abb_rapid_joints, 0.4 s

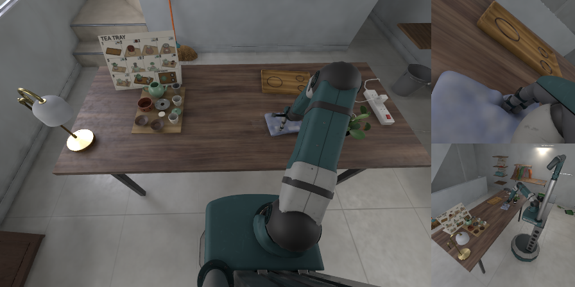R joints 21 58 97 -12 0, 624 -199 24, -2 1 -100, 93 -36 -2, 95, tips 15 -6 123, 20 98 125, 3 108 125. Torso joints 663. Base. Head 0 60. Camera 6 173 848, 50 0 -87, 0 -100 0
MoveAbsJ [20.9,58.4,97.3,-11.8,0.0], vmax, fine, tool0;
g_MoveTo 94.5;
Set_thumb [15.1,-6.5,122.9];
Set_index [19.6,98.3,125.5];
Set_middle [3.0,107.8,124.9];
Set_torso [662.6];
Set_base [0.0,0.0,0.0];
Set_head [0.1,60.0];

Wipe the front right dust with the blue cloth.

MoveAbsJ [12.7,55.6,106.1,-16.6,-0.1], vmax, fine, tool0;
g_MoveTo 91.6;
Set_thumb [15.6,-6.5,123.9];
Set_index [20.2,92.2,127.5];
Set_middle [3.3,106.8,125.9];
